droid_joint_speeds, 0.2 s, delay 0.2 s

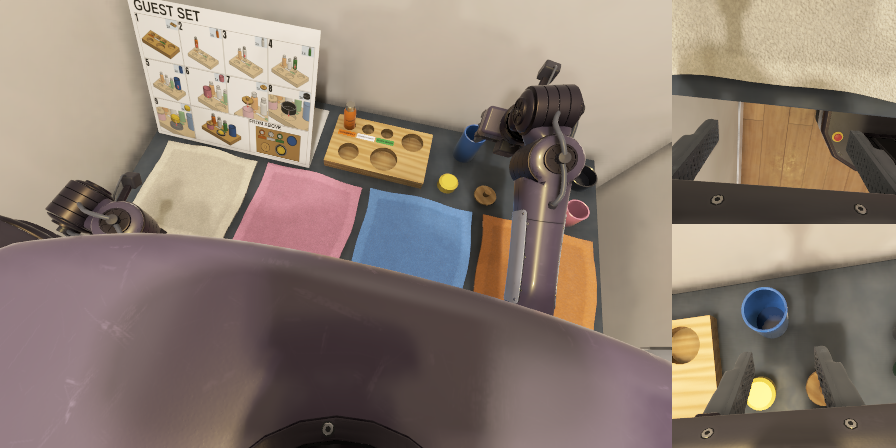R joints 12 4 -5 104 -6 -88 16, 579 -207 947, 45 -4 -89, -9 -100 0, 51. L joints -23 -8 38 122 42 -102 -80, 210 439 842, 0 0 -100, 0 -100 0, 110. Torso joints 791. Base. Head 14 68. Camera 109 15 1477, 36 9 -93, 24 -97 0

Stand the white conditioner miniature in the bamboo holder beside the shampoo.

[-0.01, -0.06, 0.53, -0.03, -0.09, 0.00, -0.29, 0.54, 0.00, 0.00, 0.00, 0.00, 0.00, 0.00, 0.00, 0.00, 0.000, 0.000, 0.000, 0.00, 0.00, 0.00]
